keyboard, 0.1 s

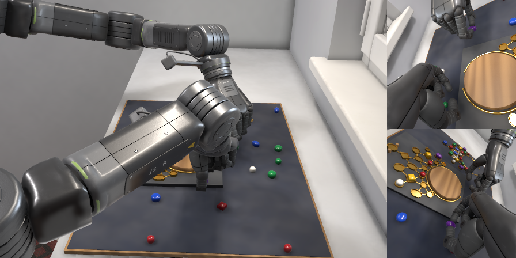R 23 454 619, 1 100 -1, 16 1 99, 1, tips 18 35 106, 18 58 108, 6 43 64, -10 41 57, -21 40 52. L 67 461 776, -1 100 0, -47 0 88, 6, tips 17 -32 106, 18 -63 108, 6 -44 74, -10 -40 66, -22 -39 60. Base. Camera 491, 0 48 88, 100 -1 0

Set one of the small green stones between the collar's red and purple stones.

R> a21 f3 w10 q2 x1 middle 0 2 -1 ring -1 1 -1 little 0 1 -1 L> d8 f3 w4
